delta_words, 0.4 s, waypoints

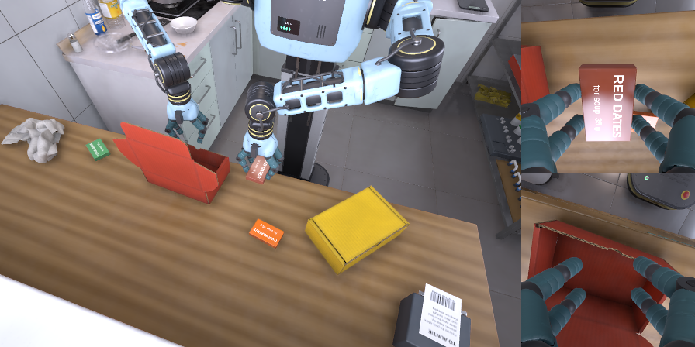R -210 594 611, 0 100 0, 100 0 -2, 49, tips 18 -33 131, 19 32 131, -19 33 131, -19 -33 131. L 5 594 486, 0 100 0, 93 0 -37, 47, tips 18 31 131, 19 -32 131, -19 -31 131, -19 32 131. Base. Camera 730, 1 79 62, 100 -1 0

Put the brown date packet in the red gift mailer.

R right 2 up 1 near 1 tipaway 0 open 1t500500500i500500500m500500500r500500500 L right 2 near 1 tipaway 0 close 15t500493499i500512498m500511498r500488498 B500490500
